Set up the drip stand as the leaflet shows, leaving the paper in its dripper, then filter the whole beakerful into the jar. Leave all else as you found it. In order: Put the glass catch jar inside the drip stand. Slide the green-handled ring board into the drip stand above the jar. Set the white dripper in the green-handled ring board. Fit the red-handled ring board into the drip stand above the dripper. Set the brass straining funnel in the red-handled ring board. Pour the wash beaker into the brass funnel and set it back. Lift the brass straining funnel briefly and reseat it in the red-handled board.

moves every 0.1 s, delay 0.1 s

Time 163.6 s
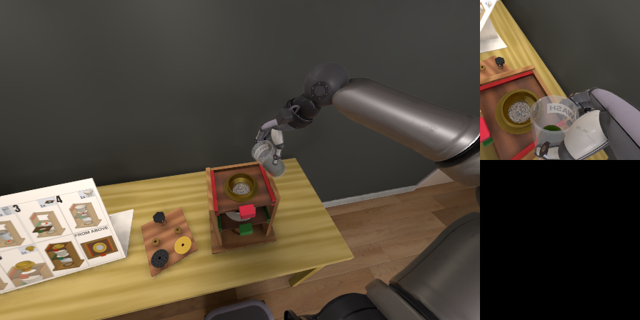C546 R519581327490593466448524582048t512509604i518569605m504570605r489566602e593550276 E489546

R497503499503500492500
R496505499504499488500
R495507499505499485500
R494508499505499483500
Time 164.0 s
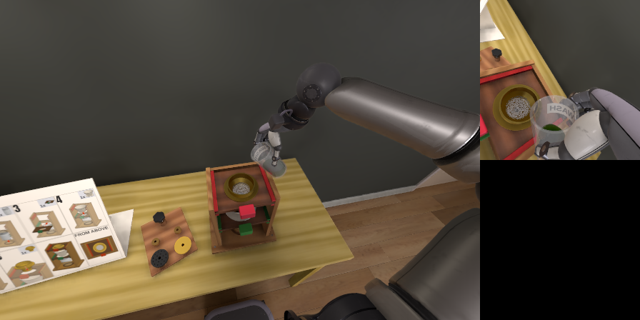C546 R519582327499595469450527582048t512509604i518569605m504570605r489566602e591547276 E489546

R493510498505500481500
R492511498505500480500
R491512498505500479500e474481510
R491512498504500479500
